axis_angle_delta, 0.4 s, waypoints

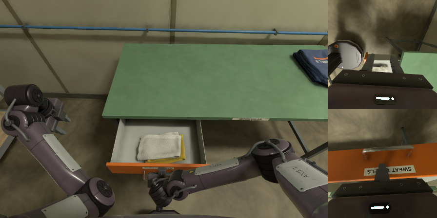R 359 9 743, 58 -1 -81, 1 100 0, 0. L 466 393 974, 14 -1 -99, 99 -1 14, 45. Base. Head 0 52. Camera 130 1 1517, 61 0 -79, 0 -100 0

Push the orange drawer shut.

right position: 4.0 0.1 0.0; rotation: 0.08 -0.99 0.13 1.9; gripper: 0.0
left position: 0.0 -0.1 0.0
base: 0.0 0.0 0.0
